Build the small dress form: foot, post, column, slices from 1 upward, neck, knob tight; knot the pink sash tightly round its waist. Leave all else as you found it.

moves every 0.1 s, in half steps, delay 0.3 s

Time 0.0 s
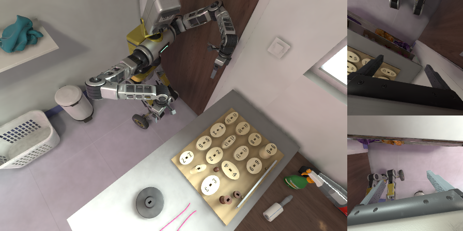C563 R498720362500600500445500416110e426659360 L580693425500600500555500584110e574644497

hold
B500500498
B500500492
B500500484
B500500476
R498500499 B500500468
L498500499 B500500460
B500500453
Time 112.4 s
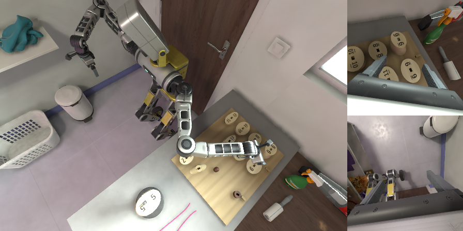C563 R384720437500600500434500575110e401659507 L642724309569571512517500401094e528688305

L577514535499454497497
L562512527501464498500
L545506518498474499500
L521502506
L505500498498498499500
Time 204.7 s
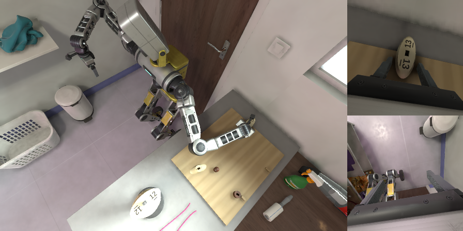C563 R384720437500600500434500575110e401659507 L644753364553571546566500425066e548712312

L531500527
L533502528
L528506524500498500500
L520510517
L512508508
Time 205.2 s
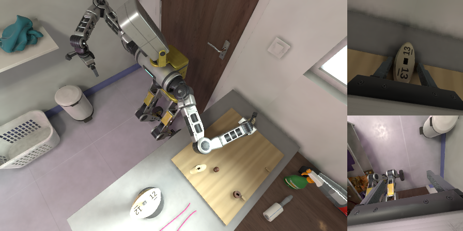C563 R384720437500600500434500575110e401659507 L649753368553571546566500425066e553710313

hold
L500500500
L500500500500500500460
L500500500500500500460
L500500500500500500490
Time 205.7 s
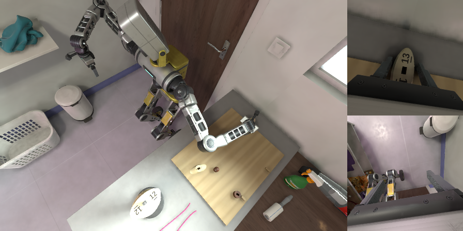C563 R384720437500600500434500575110e401659507 L653754372553571547566500425066e559708315

L500500500500500500490
L500500500500500500490
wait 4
L500478500
L498452499e496500498
L496424498500502500500e496500498
L494406490500506500500e493498496
L476408463500520500500e470508489
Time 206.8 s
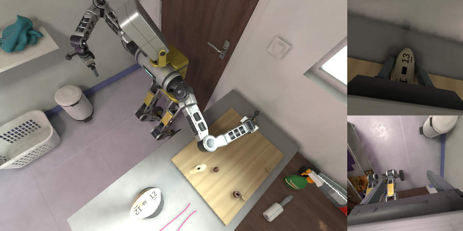C563 R384720437500600500434500575110e401659507 L653752371553571547566500425055e559708315

L457420431500536500500e446520483
L444432408500546500500e430524482
L438440401500550500500e430522487
L437444400499552502500e436518490
L435444399499554502500e445512494
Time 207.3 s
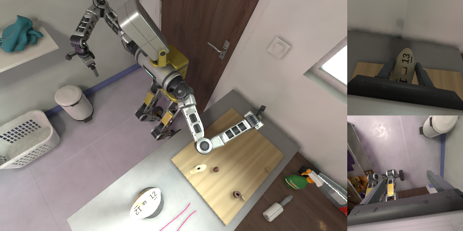C563 R384720437500600500434500575110e401659507 L648730364559571539555500416055e552710313

L435444399500554500500
L433446398500554500500
L433446398499552502500
L433444398499552502500e476492494
L431444397500554500500e479486494
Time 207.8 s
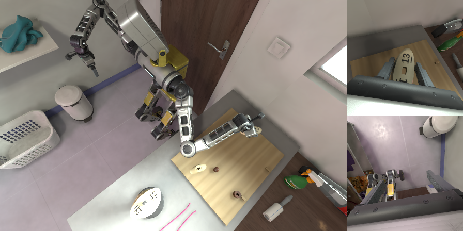C563 R384720437500600500434500575110e401659507 L629712334571570503504500400055e533714310

L429444398502554501500e458460485
L424444403499554502500e436424481
L420442407499554502500e422412485
L412442417500554500500e414406496
Re500500500 L403442426500554500500e407396511
